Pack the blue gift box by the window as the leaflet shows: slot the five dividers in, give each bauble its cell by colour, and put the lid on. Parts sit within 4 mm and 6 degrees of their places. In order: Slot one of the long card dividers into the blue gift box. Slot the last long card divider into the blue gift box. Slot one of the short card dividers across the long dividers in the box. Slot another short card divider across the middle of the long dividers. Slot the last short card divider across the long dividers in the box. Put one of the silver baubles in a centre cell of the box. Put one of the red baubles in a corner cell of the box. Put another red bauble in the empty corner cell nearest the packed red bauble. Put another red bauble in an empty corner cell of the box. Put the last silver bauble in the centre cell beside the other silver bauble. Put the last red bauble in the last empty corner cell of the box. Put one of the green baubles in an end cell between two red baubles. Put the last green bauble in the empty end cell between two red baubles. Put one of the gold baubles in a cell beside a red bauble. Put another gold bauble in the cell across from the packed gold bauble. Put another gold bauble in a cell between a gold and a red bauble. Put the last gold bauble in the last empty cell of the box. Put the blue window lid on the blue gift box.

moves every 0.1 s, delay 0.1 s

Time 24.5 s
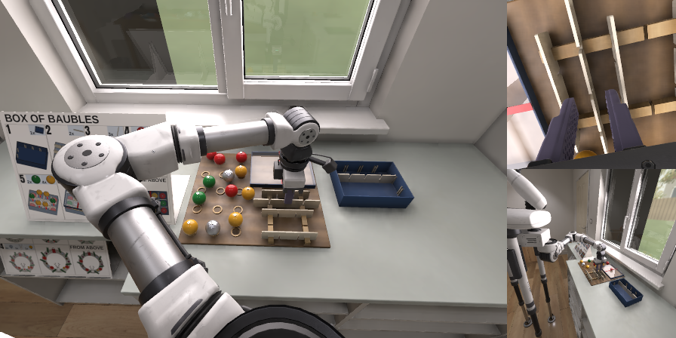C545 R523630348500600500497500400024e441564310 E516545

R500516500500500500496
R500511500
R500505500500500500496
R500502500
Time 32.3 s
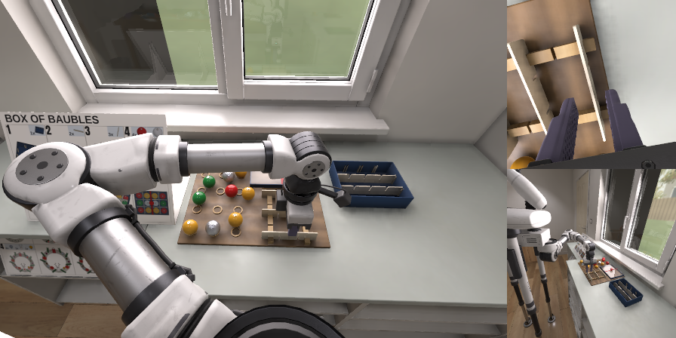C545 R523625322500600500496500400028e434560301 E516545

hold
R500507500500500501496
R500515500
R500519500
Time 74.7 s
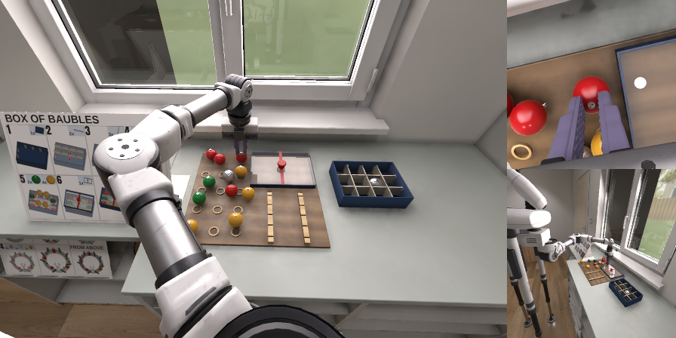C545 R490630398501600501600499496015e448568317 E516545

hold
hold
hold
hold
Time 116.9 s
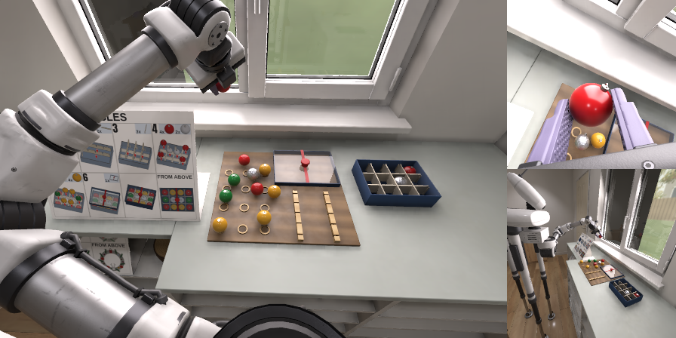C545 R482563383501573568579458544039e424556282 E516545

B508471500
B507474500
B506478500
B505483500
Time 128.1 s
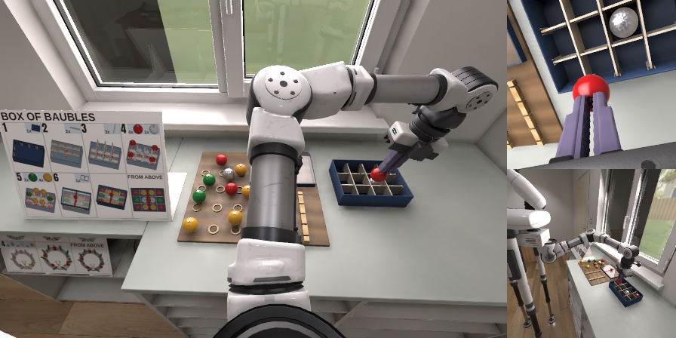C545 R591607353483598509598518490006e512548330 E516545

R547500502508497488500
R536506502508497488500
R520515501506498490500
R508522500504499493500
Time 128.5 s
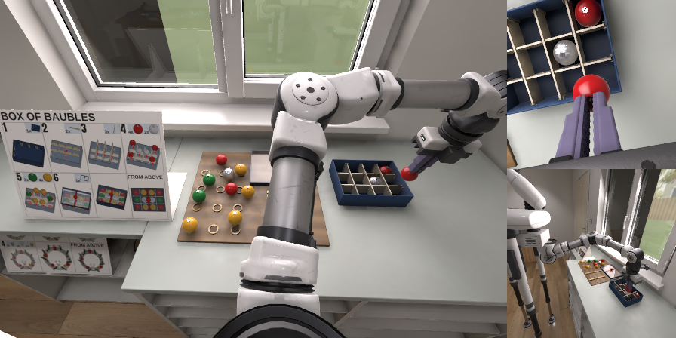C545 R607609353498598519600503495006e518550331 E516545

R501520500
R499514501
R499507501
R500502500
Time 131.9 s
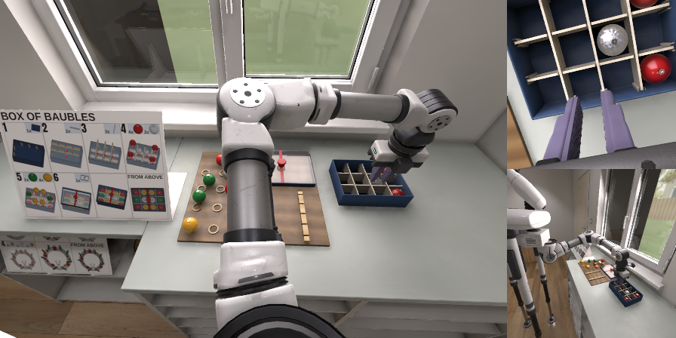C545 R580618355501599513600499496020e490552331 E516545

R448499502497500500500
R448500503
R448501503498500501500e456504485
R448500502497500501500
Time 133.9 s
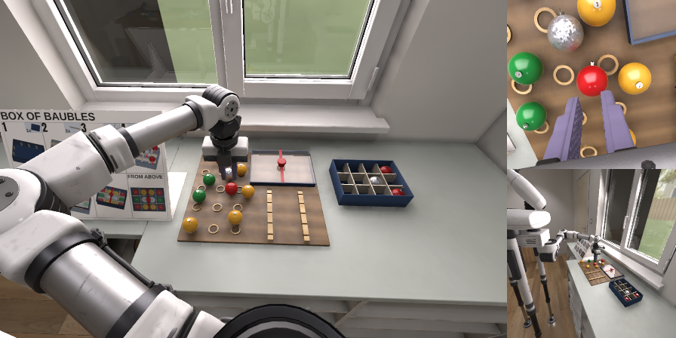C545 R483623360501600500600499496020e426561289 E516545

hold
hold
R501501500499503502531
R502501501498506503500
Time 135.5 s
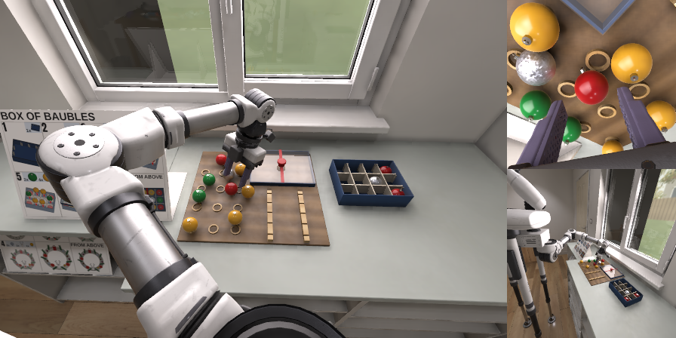C545 R486627362468593481571511431051e442558309 E516545

R501503501490514505500e515496513
R501503501490514504500e517490512
R501503501491512503500
R501502501493509502500
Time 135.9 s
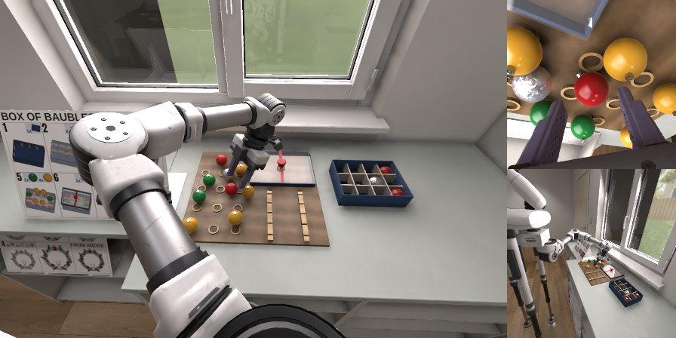C545 R486628363458587476555503417051e449556314 E516545

R500501501495506502500
R500500500497504501500
R501501500498502501500
hold
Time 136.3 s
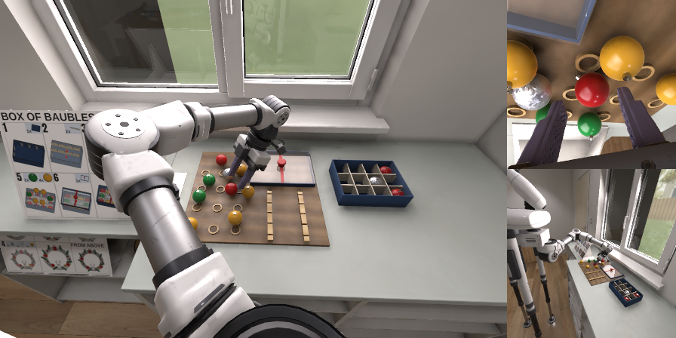C545 R486629363454585474549500413051e451557316 E516545

R500500500500500500500
hold
hold
R500501499503501501500
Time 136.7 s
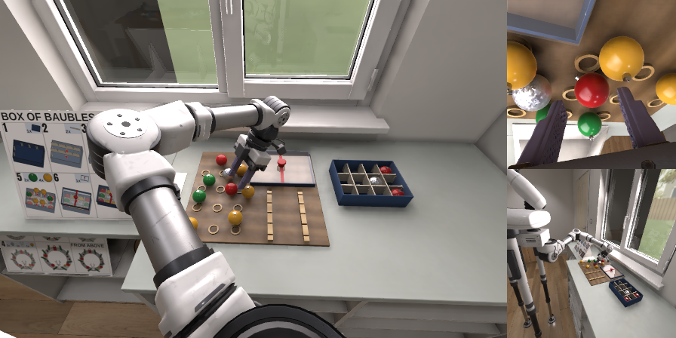C545 R486629363454585474549500413051e451557316 E516545

R500501498506502502500
R499501497508502503500
R498503497508503503500
R495510497506502502500
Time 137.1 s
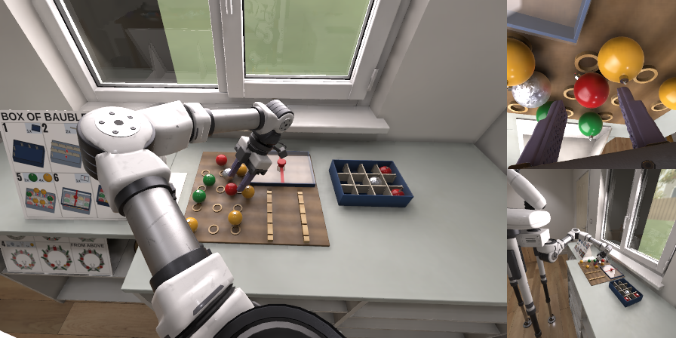C545 R486630362450585485546511412051e449554314 E516545

R491516497
R491516497
R493511498
R496506499
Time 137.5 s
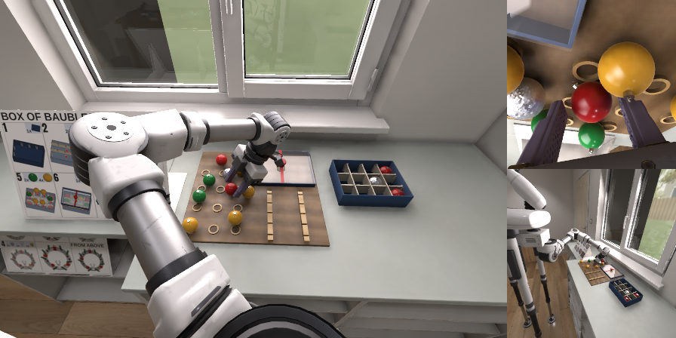C545 R482636360450585486546513412051e447556313 E516545

hold
R500500500
R500499500500500500497
hold
R500500500
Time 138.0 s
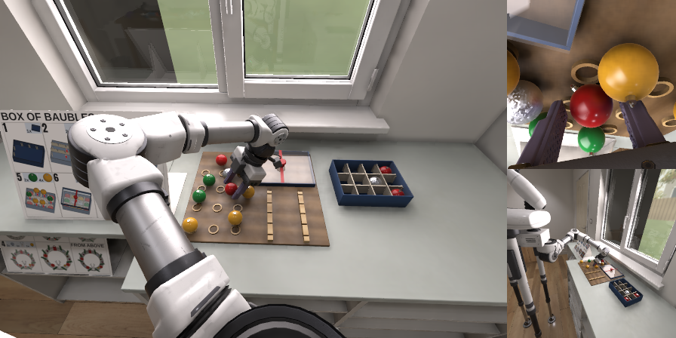C545 R482636360450585486546513412051e447557313 E516545

hold
R500500500500500500497
R500500500
R500500500500500500497
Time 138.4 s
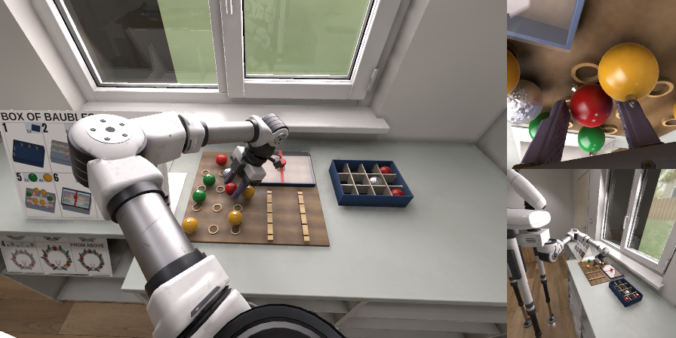C545 R482636360450585486546513412045e447557313 E516545

hold
R500500500500500500497
hold
R500500500500500500497
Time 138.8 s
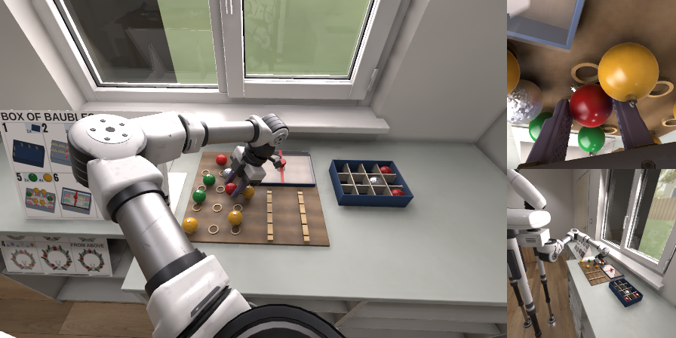C545 R482636360450585486546513412039e447557313 E516545

hold
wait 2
R500495500502500499500
R500490500504500497500
R499490498507499494500
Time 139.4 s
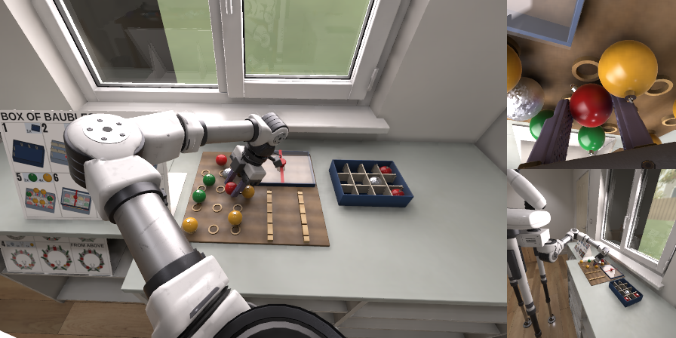C545 R482634360451587489546515412039e445555311 E516545

R498494496510498492500
R495497493513497490500
R493498490513497489500
R491499487513497489500
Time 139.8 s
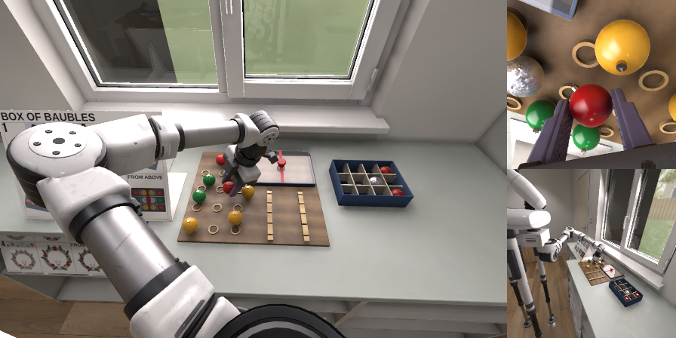C545 R480632357464593503552523417039e435553299 E516545

R491500486513497488500
R491500485513497488500
R491500485513497488500
R491500486512498488500
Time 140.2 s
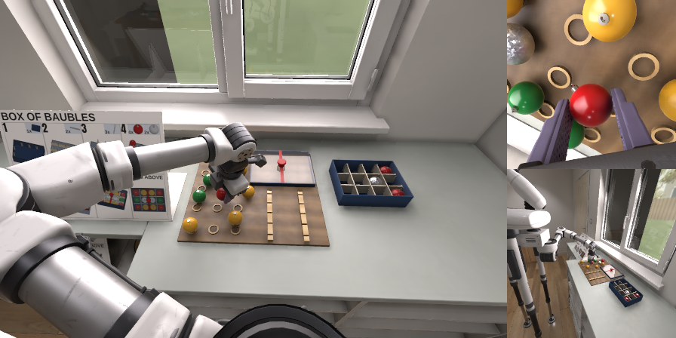C545 R476632351481596521560528425039e423556279 E516545

R492500488512498488500
R494501491511498488500
R496502494509498489500
R498504497507498492500
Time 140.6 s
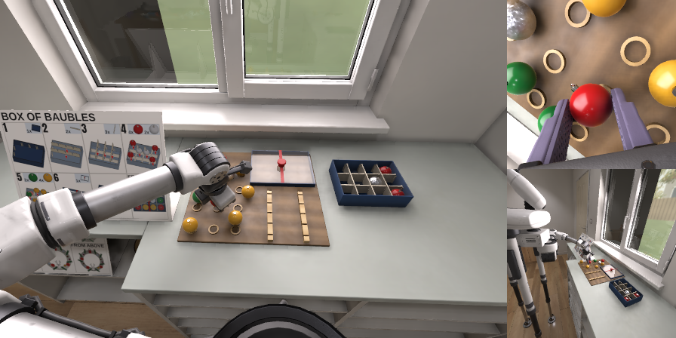C545 R473632347496593536567529432039e416564260 E516545

R500506499505498495500
R500508499503499497500
R500508500501500498500
R500505500
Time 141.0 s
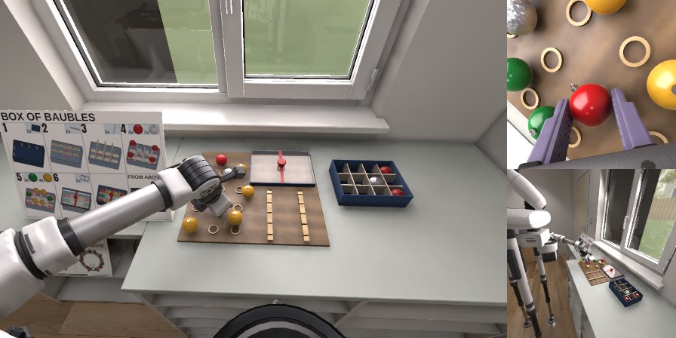C545 R473635347501592540570528434039e414569255 E516545

hold
hold
hold
R500500500500500500512
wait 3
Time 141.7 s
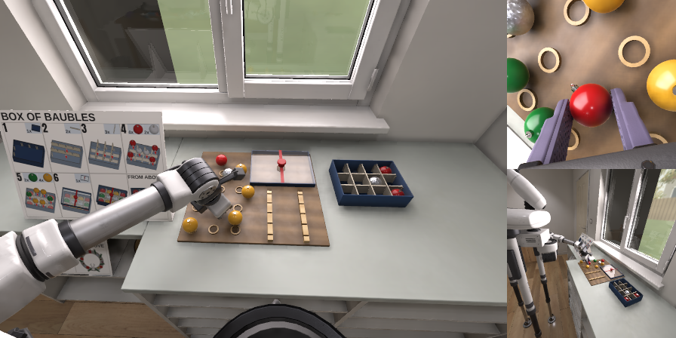C545 R473636347501592540570528434040e414569255 E516545

hold
hold
R500496498
R500488495
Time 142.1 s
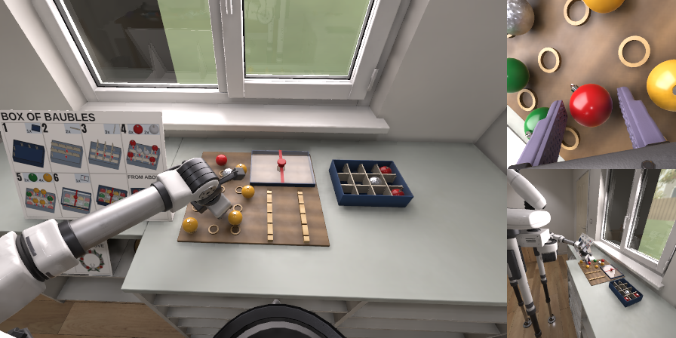C545 R473636346501592540570528434051e414569255 E516545

R500483493
R500483493498500500500
R500488496494500501500
R500494500489499502500
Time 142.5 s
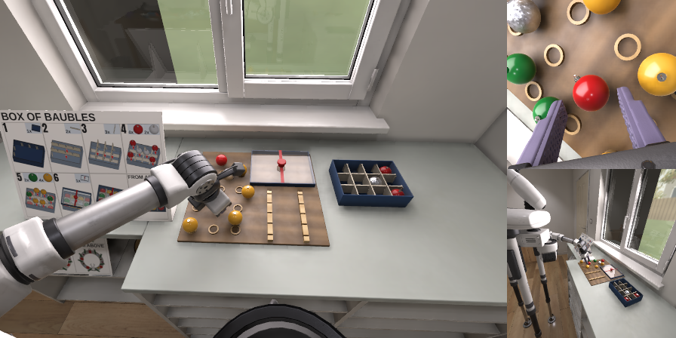C545 R473629344501593537570526433051e415564253 E516545

R500498503485499502500
R500499504483500503500
R501499504482500503500
R501499505481499503500
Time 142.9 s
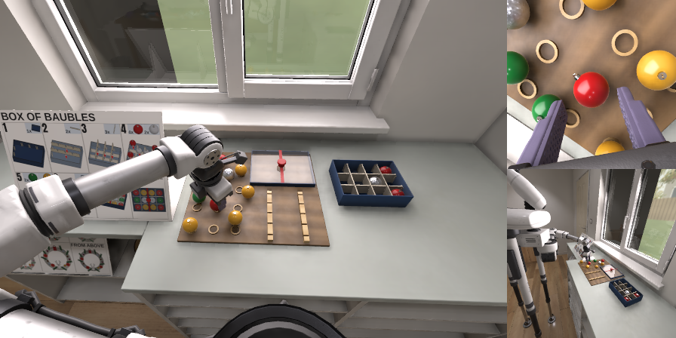C545 R473628345497599513569512429051e419557268 E516545

R501499505481499503500
R501500504481499503500
R501500504481500503500
R501501505481500503500
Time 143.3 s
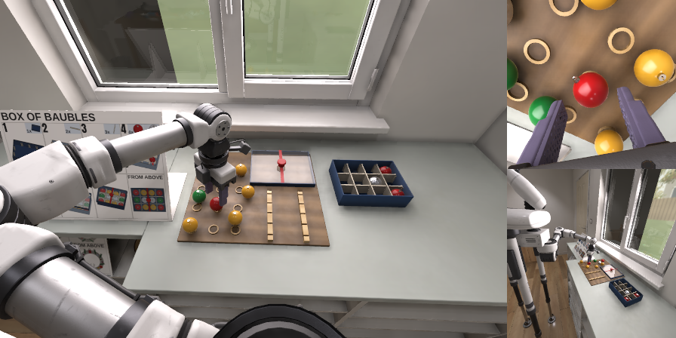C545 R474627347492599485570494429051e425555284 E516545

R501501505482499504500
R500501505482499504500
R500501504484500503500
R501502503487500502500
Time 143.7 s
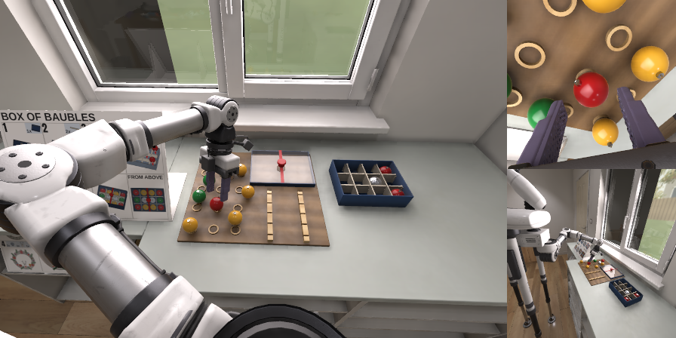C545 R474628349488591459571479433051e433557298 E516545

R501501502490500502500
R500501501493500502500e510500512
R500500501496500501500
hold
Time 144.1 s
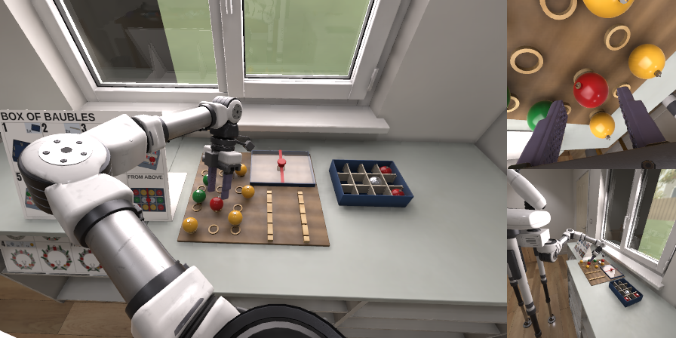C545 R474628350486585449572473436051e437558304 E516545

hold
hold
R499506497
R498511494
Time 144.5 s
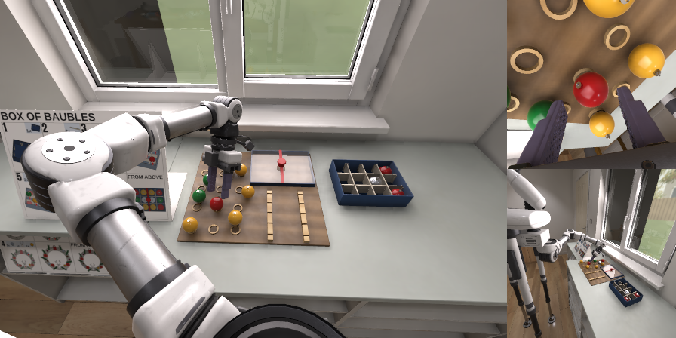C545 R474628350486585449572473436051e437558304 E516545

R498513492
R498513492
R498511493
R498508495
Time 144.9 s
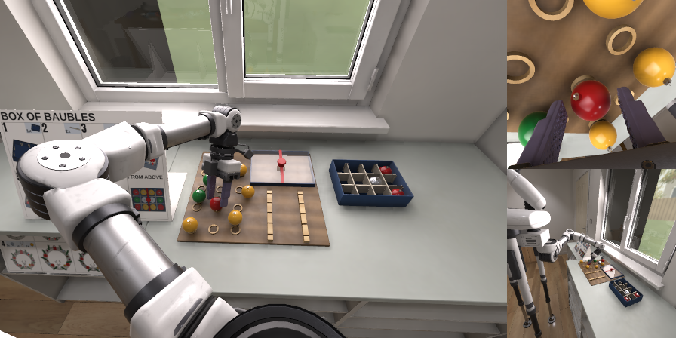C545 R473634346486585449572473436051e435560302 E516545

R499504497
hold
hold
R500500500500500500497
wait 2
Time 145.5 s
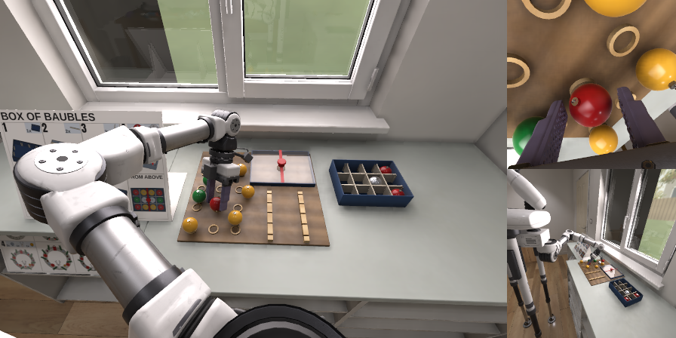C545 R473635345486585449572473436051e435561302 E516545

hold
R500500500500500500497
hold
R500500500500500500497
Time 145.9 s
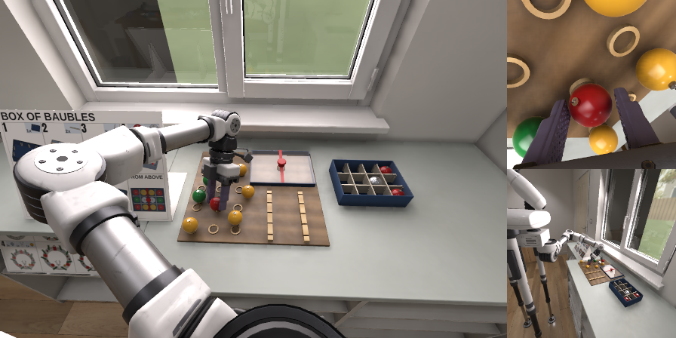C545 R473635345486585449572473436045e435561302 E516545

hold
R500500500500500500497
hold
R500500500500500500497
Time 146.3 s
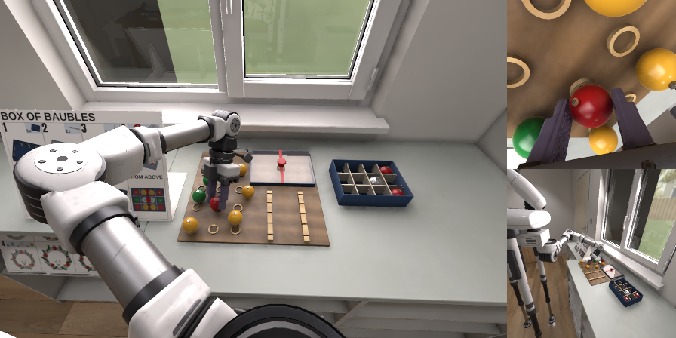C545 R473635345486585449572473436039e435561302 E516545

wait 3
R500495500502500499500
R500490500505500499500
R500490497510500498500
R500494493514500497500
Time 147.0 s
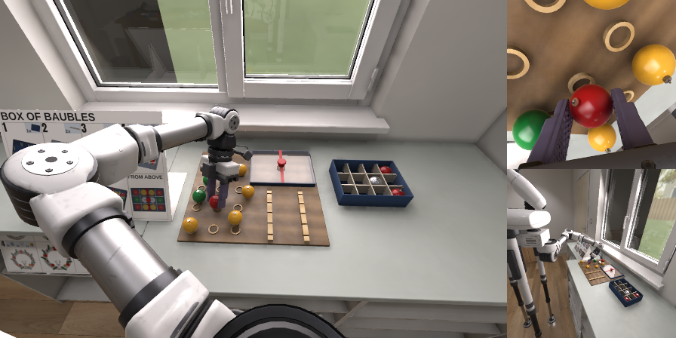C545 R473632345488589456571477434039e432558297 E516545

R499497488517500497500
R500499484518500496500
R500500482518500496500e481491454
R499500480518501496500e483493451
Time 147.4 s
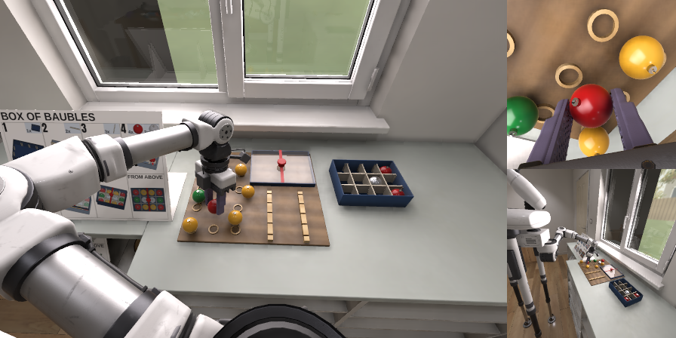C545 R473632339492598481570492430039e424554280 E516545

R499500480518501496500
R500500481517500496500
R500501485516500496500
R500503490514500497500
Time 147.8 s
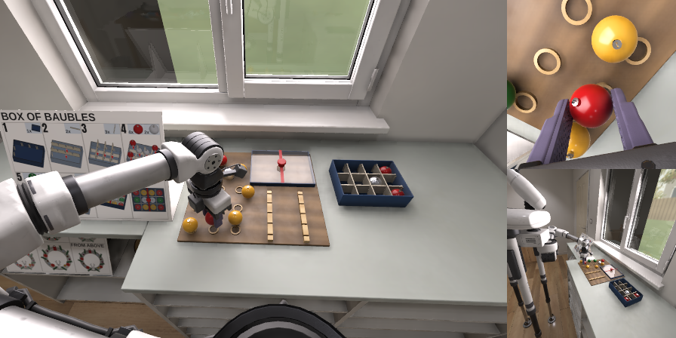C545 R473632331497600504570505429039e419553263 E516545

R500505494511500498500
R500506497508500498500
R500507499505500498500
R500508500503500499500
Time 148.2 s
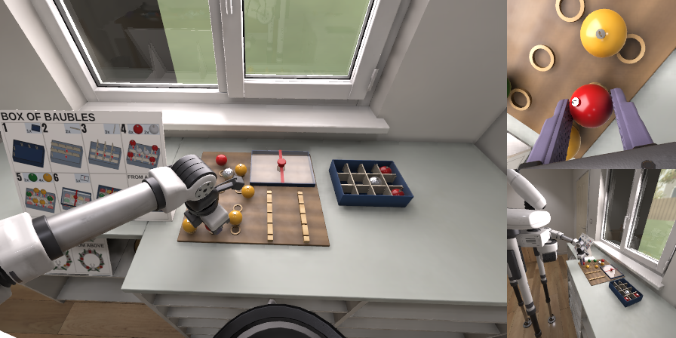C545 R473635329501598520570513430039e416558249 E516545

hold
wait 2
R500500500500500500512
hold
hold
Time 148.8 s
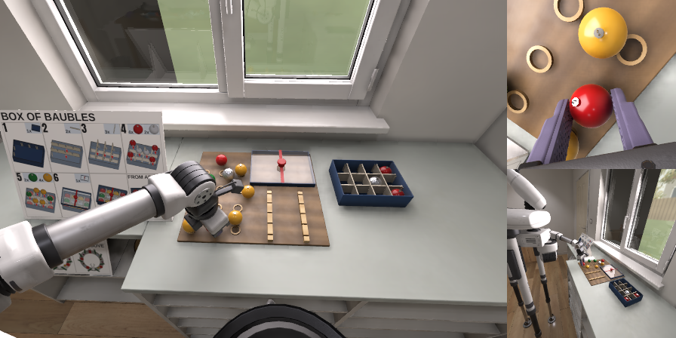C545 R473636329501598521570514430039e416559248 E516545

hold
hold
hold
R500496499
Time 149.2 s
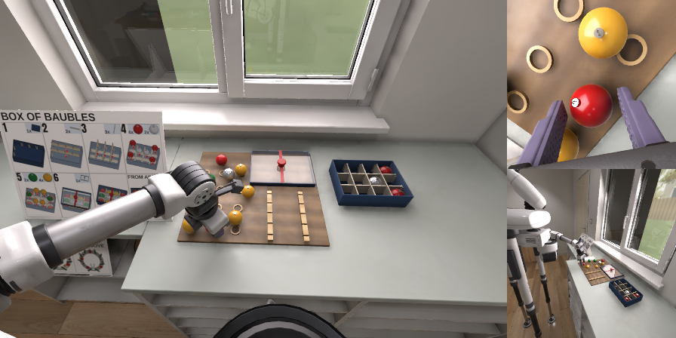C545 R473636329501598521570514430051e416559248 E516545

R500489498
R500484497499500500497
R500481496498500501500
R500484498496500501500
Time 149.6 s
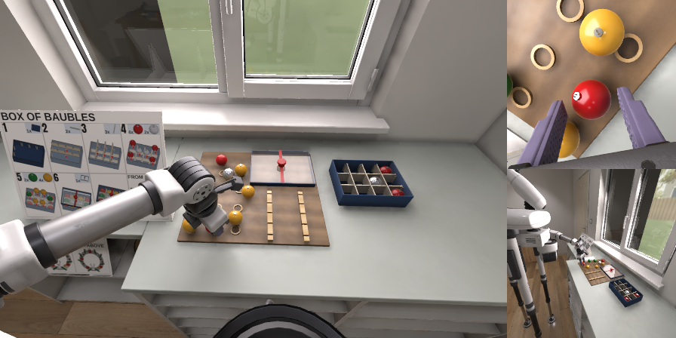C545 R473631328501598520570514430051e417555247 E516545

R500491500492500501500
R500496503487500502497
R501498504484500503500e505494537
R501498505483500503497e504504540
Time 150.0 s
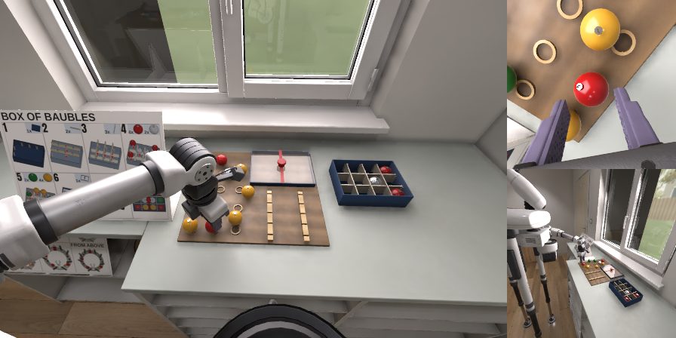C545 R473627328498600506570505429045e419551257 E516545

R501498505483499503500e504508539
R501498505483499503497
R501498506482500503500
R501498506482500503497
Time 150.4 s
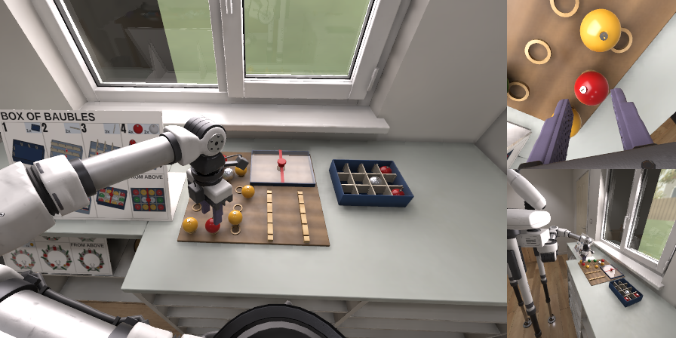C545 R473626330494598480570490430039e422553274 E516545

R501499506483500503500
R501499506483500503497e516499534
R502500506484500503500e518498533
R501500506486500503497e516501529
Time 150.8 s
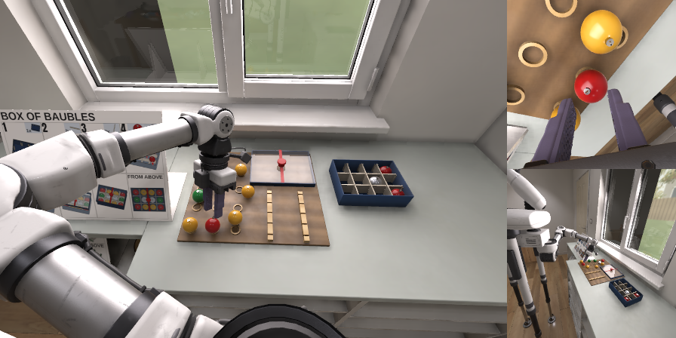C545 R474625333490589455571475434033e429552289 E516545

R501501505488500502500
R501501504491500501497
R500501503494500501500
R500500501497500501497
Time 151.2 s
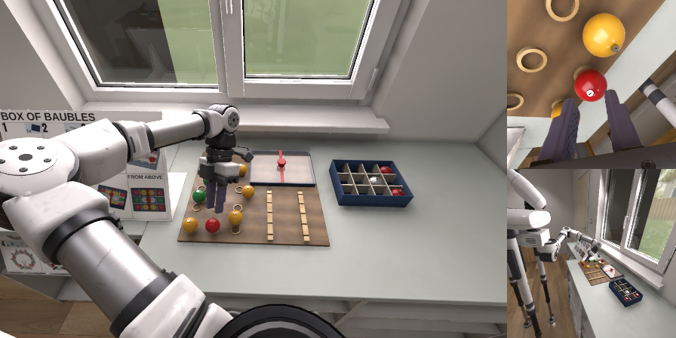C545 R474625335488580442572467439027e433555297 E516545

hold
R500500500500500500497
hold
hold
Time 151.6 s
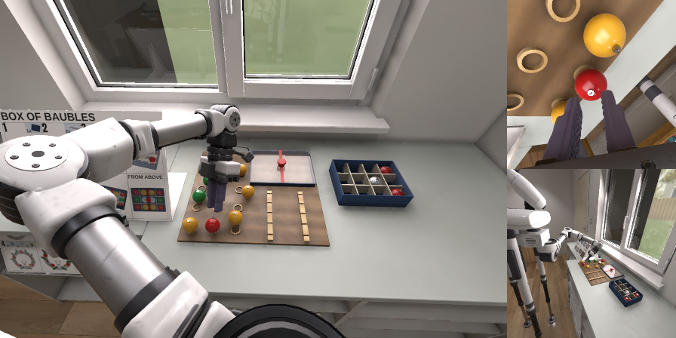C545 R474625336487579440572466440021e434555298 E516545

R499504497500500500494
R499508494500499499500
R498510492
R498509493
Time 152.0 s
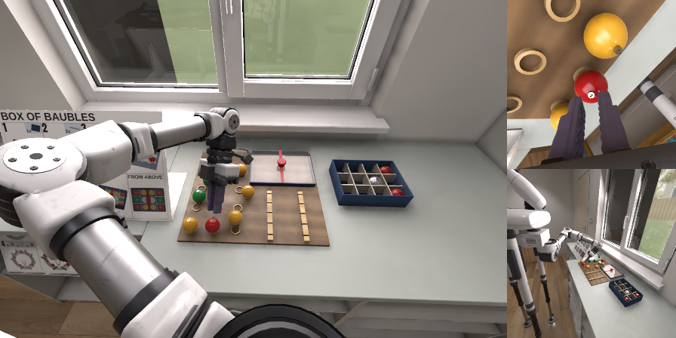C545 R474628334489579440572465440015e432556296 E516545

R499508494
R499506496
R499503498
hold
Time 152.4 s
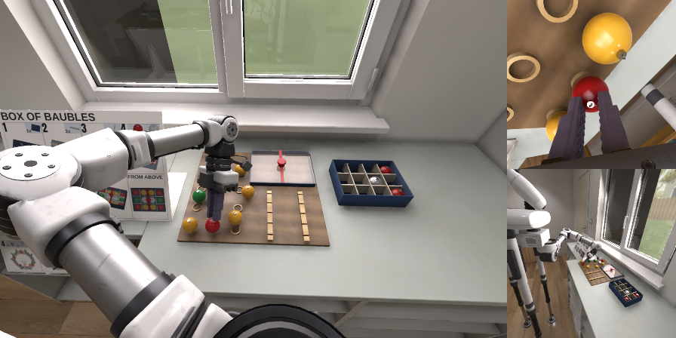C545 R473630332489579440572465440015e431557295 E516545

R500501500500500500492
hold
hold
hold
